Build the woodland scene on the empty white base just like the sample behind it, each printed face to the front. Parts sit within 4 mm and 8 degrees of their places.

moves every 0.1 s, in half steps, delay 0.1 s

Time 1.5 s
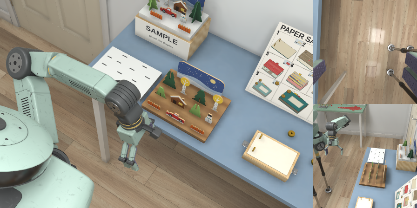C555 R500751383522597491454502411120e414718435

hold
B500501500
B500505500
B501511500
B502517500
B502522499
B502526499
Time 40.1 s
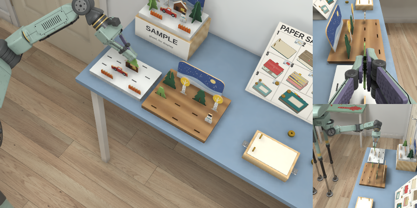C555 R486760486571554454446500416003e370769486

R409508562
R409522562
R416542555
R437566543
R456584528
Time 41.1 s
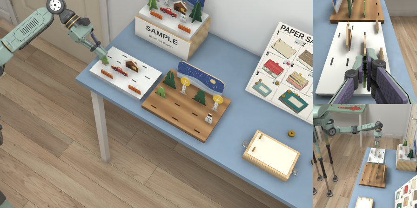C555 R459781504570554454445500416003e351782479

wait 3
R500502500
R500506500498500500500
R500508500
R500510500
R500512500
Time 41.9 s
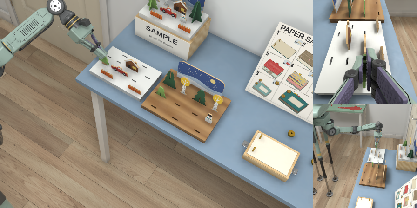C555 R459782504570554454445499416003e351783479

R500516500
R500514500
R500510500
hold
hold
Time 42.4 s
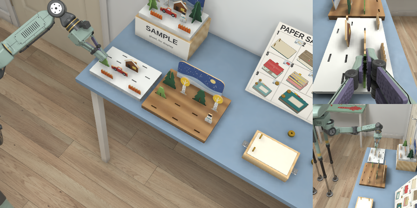C555 R459785504570554454445499416003e351785478

hold
R502502500500500502510
hold
R500502500500500500500
hold
hold
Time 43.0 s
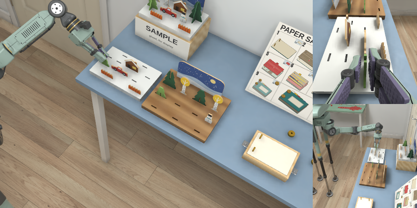C555 R459785504570554454445499416016e351785479

hold
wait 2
R500482498
R502460498
R512432492
R523418486502500502500
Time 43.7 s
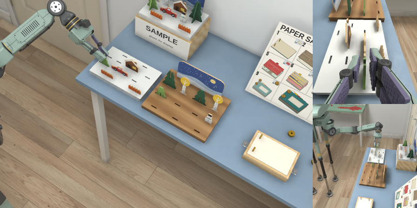C555 R459781504570554454446499416016e351783479

R545420470
R568434456504500503500
R586460445
R591484442502500502500
R595502439502500502500
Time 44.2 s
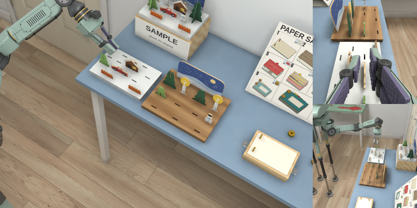C555 R470765496569557455445499416016e360771484

R595508439502500502500
R593512441502500502500
R595514439504498503500
R595514439504498503500
R593512439502500502500
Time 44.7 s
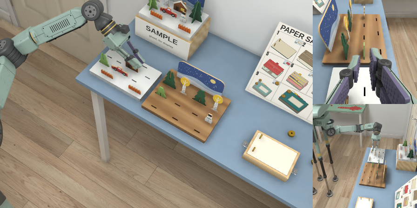C555 R498766479567560456445499416016e377767486

R593512441502500502500
R593512441504498503500
R595512439504498503500
R595512439
R595512441502500502500
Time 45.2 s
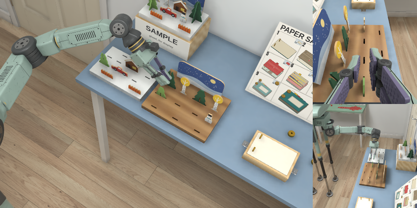C555 R522769463565563457445499416016e398761484

R595514443504500503500
R595512439504498503500
R595512441504498503500
R593514443
R586516447502500502500
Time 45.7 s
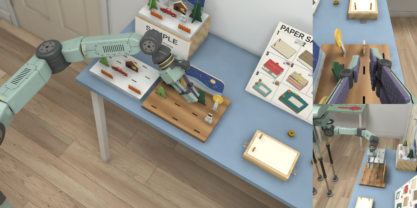C555 R547772447563565458445499416016e421756475

R560522465502498500500
R535524478502498500500
R513518494
R504508501
hold
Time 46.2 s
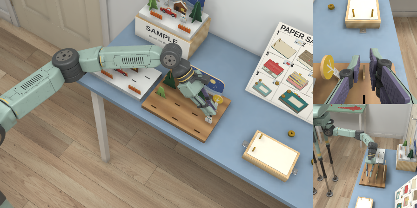C555 R561777438562567459445499416016e435755465

hold
R500506500
R500514500
R500530500
R500542500
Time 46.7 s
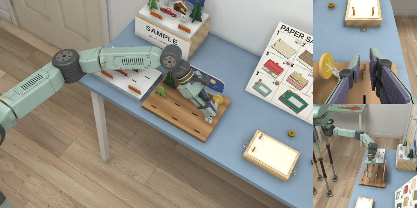C555 R561779438562567459446500416016e434756466

R500546500
R500540502500500500484
R500526502
R500514500
hold
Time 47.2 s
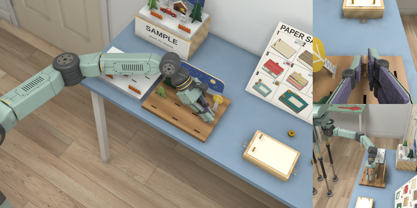C555 R561788438562567459446500416006e434762466

hold
hold
R500486500
R498466500
R493434503
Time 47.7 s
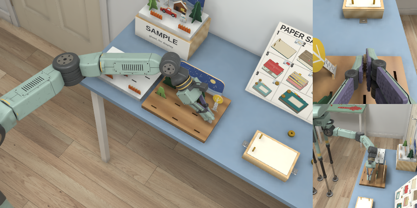C555 R561787438562567459446499416003e434761466

R486414509
R467410524
R446420534
R425438549
R412464554
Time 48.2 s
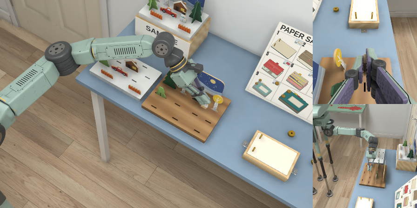C555 R554768443563567460446500416003e429752470

R405484561
R402496562
R404502563
R405504561
R405504561
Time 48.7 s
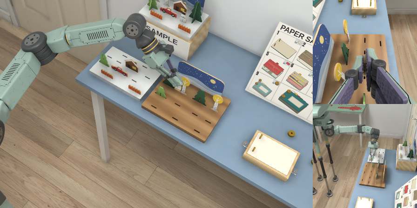C555 R528763459563567460446500416003e407753482

R402504562
R402504562e416530514
R402510562
R409524560
R416540555
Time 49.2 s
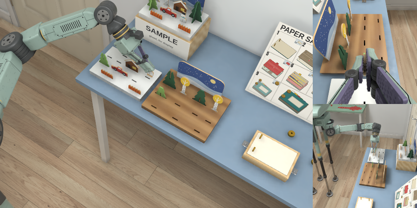C555 R505764474563567460446500416003e384759487

R435566542
R455584530
R477578514
R491556506
R498528500
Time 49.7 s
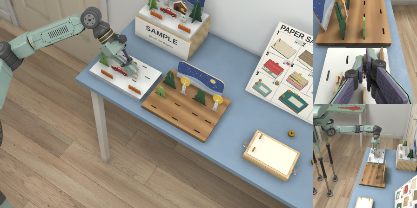C555 R490781483562566459445500416003e370771485

hold
hold
hold
R502500500
hold
R502504502
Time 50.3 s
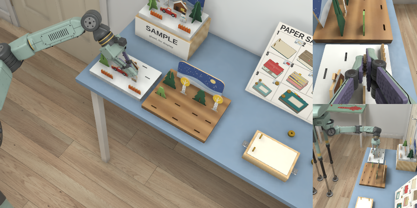C555 R490783483562567459445500416003e370773485

R500508502498500500500
R500510502
R500510500
R500512500
R500516500
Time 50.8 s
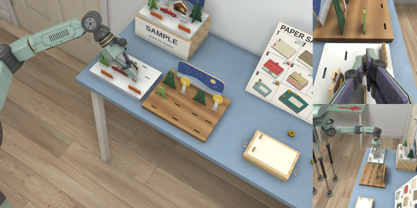C555 R490785484562566458445499416003e370774485

R500514500
R500510500
R500506500
hold
hold
R500504500500500500510
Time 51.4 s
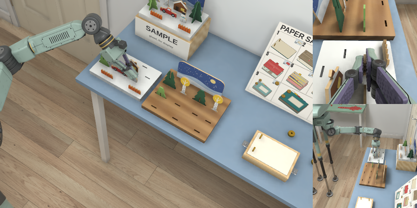C555 R490788484563566459445499416003e370776484

hold
hold
hold
hold
hold
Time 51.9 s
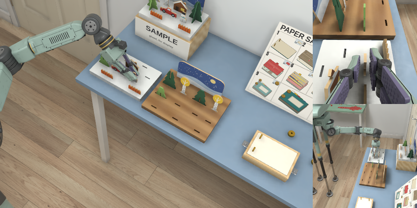C555 R490788484563566459446499416016e369776484

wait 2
R500476500
R502450500500498500500
R502428498500488498500
R504422499500474498500
R504422499500466498500
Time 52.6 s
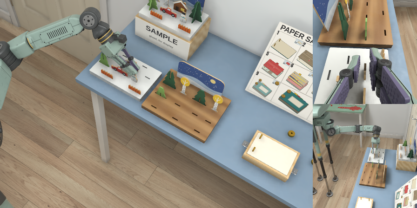C555 R490777484565566462450500413016e369771485

R507422497501462496500
R509422496501462496500
R511424494501462496500
R516424491501460496500
R519426487501460496500
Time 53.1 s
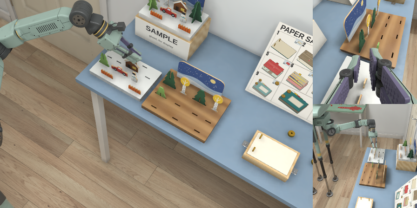C555 R493757483575564488483501402016e364756486

R526432481501462496500
R536440474501462496525
R545454466501460496500e543424490
R552474461500460498500e560428487
R555498458498462498500e569434483
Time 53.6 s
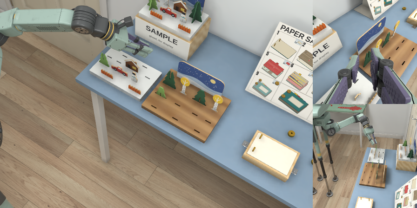C555 R502742476577562515518502402023e369735484

R555518456499460496500e575446482
R546538462501460496500e580472485
R538554471501460496500e587506492
R529566479501460496500e583520494
R521572484501460496500
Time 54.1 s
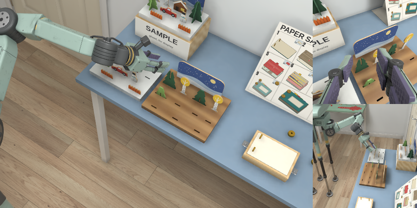C555 R514751467568560542551502414041e389725481

R512572490501462496500
R507574493501462496500
R505574497500464498500
R503572496500464498500
R500556498500472498500
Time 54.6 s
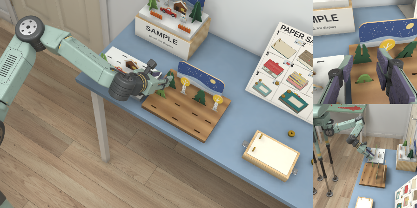C555 R517770465552558563577500436041e408730477

R498542500500482500500
R498520502500492500500
R500506500
hold
hold
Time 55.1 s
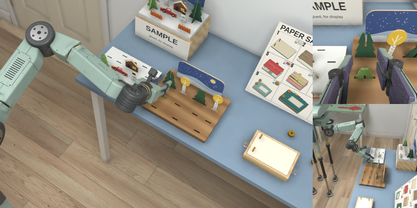C555 R517777465545557569584500445041e416733475

R500518500
R500536502
R500548500500500502500
R500544500500500502482
R500530500
